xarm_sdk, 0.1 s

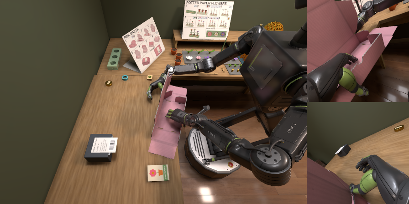R 584 -66 837, -5 94 -34, 100 4 -3, 52, tips 16 10 123, 21 77 126, 4 77 125, -12 77 122, -28 79 109. L 451 75 791, -2 -19 -98, -69 71 -12, 96, tips 15 8 123, 21 -106 124, 7 -106 125, -13 -107 122, -28 -104 102. Base. Camera 619 548 1533, -2 -63 -77, -100 0 2
right.set_servo_cartesian([584.1, -65.9, 836.6, -175.6, -69.9, 88.4])
right.set_gripper_position(462)
right.move_thumb(16.4, 9.7, 123.3)
right.move_index(21.2, 76.9, 125.6)
right.move_middle(4.1, 76.8, 125.5)
right.move_ring(-12.3, 76.9, 121.6)
right.move_little(-28.0, 79.5, 108.8)
left.set_servo_cartesian([450.7, 74.8, 790.6, -172.8, -8.6, -137.1])
left.set_gripper_position(850)
left.move_thumb(15.4, 8.1, 123.2)
left.move_index(21.4, -105.5, 124.3)
left.move_middle(7.3, -106.1, 125.0)
left.move_ring(-12.7, -107.2, 121.8)
left.move_little(-28.2, -104.3, 102.3)
base.move(0.0, 0.0, 0.0)

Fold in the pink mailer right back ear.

right.set_servo_cartesian([583.9, -64.6, 835.9, -175.2, -69.8, 87.7])
right.set_gripper_position(457)
right.move_thumb(19.0, 10.7, 123.3)
right.move_index(21.2, 76.5, 125.5)
right.move_middle(4.1, 77.2, 125.4)
right.move_ring(-12.2, 77.1, 121.6)
right.move_little(-27.9, 79.5, 108.8)
left.set_servo_cartesian([450.8, 77.5, 783.4, -175.0, -8.7, -136.1])
left.set_gripper_position(849)
left.move_thumb(15.2, 7.9, 123.3)
left.move_index(22.0, -104.9, 124.6)
left.move_middle(0.0, -103.2, 127.0)
left.move_ring(-12.7, -107.2, 121.9)
left.move_little(-28.2, -104.5, 102.3)
base.move(0.1, 0.1, 0.0)
